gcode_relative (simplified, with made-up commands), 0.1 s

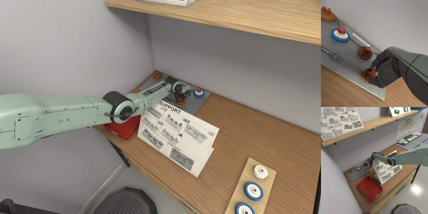R 829 44 74, 0 0 -100, 100 7 0, 24, tips 20 34 149, 31 76 150, 8 78 150, -13 48 80. Base. Camera 244 -395 855, 43 49 -76, 66 -75 -10

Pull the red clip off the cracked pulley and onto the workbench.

G91 G1 X0.0 Y0.0 Z0.0 A0.0 B0.0 C0.0 S18.2
M100 (thumb) 0.4 1.0 0.0
M100 (index) 0.0 -1.6 0.0
